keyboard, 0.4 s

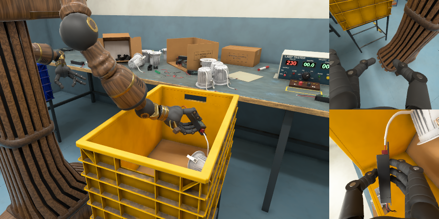R 129 435 820, 88 40 27, -43 90 8, 20, tips 0 -19 144, 23 18 146, 0 18 146, -23 18 146. L -575 416 1256, 41 59 -70, -87 3 -49, 40, tips 0 30 145, 23 -102 130, 0 -28 147, -23 -99 132. Camera 1172, 0 42 91, 100 0 0

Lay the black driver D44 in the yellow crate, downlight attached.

R> a34 f38 s26 k19 q17 l2 x15 L> d1 w1
